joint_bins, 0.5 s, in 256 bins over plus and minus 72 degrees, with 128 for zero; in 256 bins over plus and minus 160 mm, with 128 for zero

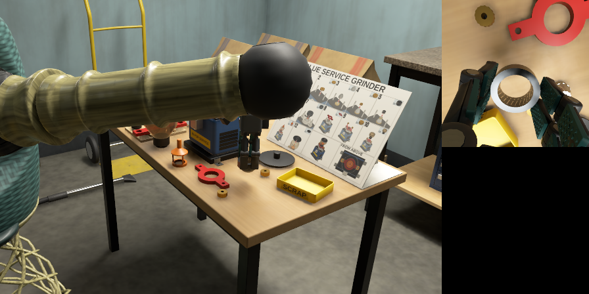R joints 118 60 55 116 -82 -75 -88, 657 -326 83, 0 0 -100, 66 75 0, 55. Torso joints 556. Base. Camera -153 -1059 611, 63 66 -41, 73 -68 2

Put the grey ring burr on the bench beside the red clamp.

121 127 126 127 122 134 125 117 128 128 128 128
